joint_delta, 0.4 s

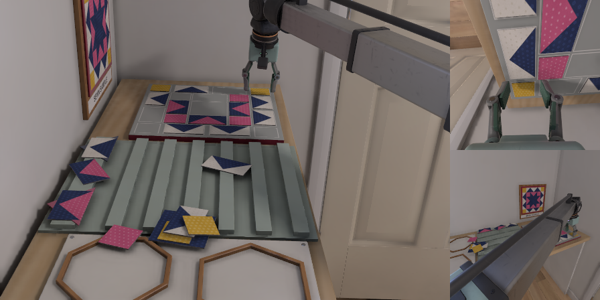R joints 21 93 225 223 -6 -81 31, 929 -368 46, 15 -17 -97, 79 62 2, 57. Torso joints 546. Base. Camera 141 730 510, 57 -70 -44, -76 -65 4

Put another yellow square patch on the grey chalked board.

R454517469469511421673500 B500500500
